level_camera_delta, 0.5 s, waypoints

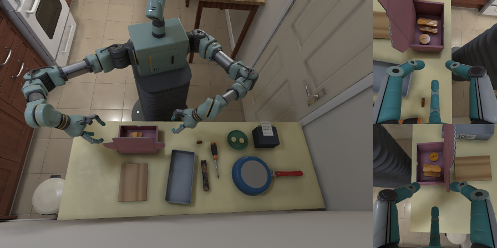R -312 856 317, 53 84 8, -40 33 -85, 68, tips 0 -42 147, 36 21 147, -36 21 147. L 42 896 387, -54 84 4, -47 -34 82, 49, tips 0 33 146, 28 -16 146, -28 -16 146. Base. Camera 1079, 9 91 40, 99 -10 0

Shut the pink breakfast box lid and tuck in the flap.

R484538452500502500499t500500500i500500500m500500500 L470500396500500500518t500509500i508495500m492495500 B500500500
